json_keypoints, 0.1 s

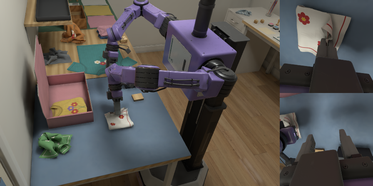R 411 -222 138, 20 29 -94, 4 -96 -29, 58. L 414 -14 28, 1 43 -90, -2 -90 -43, 4. Base. Camera 631 825 896, -28 -71 -64, -95 31 7
{"right": {"points": [387.3, -257.0, 250.3, 409.6, -185.0, 149.2, 412.3, -259.6, 126.7]}, "left": {"points": [412.9, -65.8, 136.6, 414.2, -24.7, 23.2, 414.7, -2.8, 33.8]}, "base": [0.0, 0.0, 0.000]}

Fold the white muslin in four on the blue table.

{"right": {"points": [387.2, -256.9, 250.4, 409.5, -184.8, 149.3, 412.2, -259.5, 126.8]}, "left": {"points": [411.4, -66.7, 141.3, 412.3, -26.3, 27.8, 412.8, -8.1, 36.1]}}
